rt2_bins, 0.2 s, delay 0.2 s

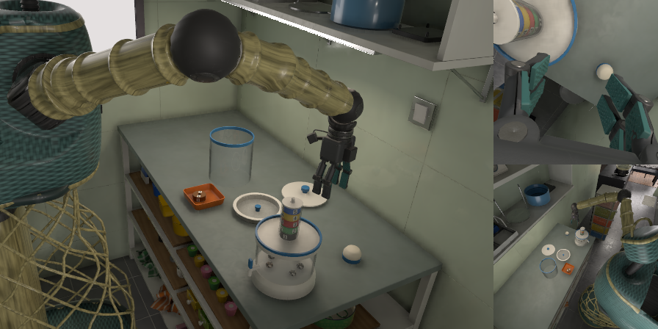R 760 -435 287, -1 0 -100, 89 45 -1, 72. Base. Camera 163 -1319 884, 32 82 -47, 94 -33 7

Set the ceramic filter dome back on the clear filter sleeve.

0 149 130 96 128 128 133 90 128 128 128
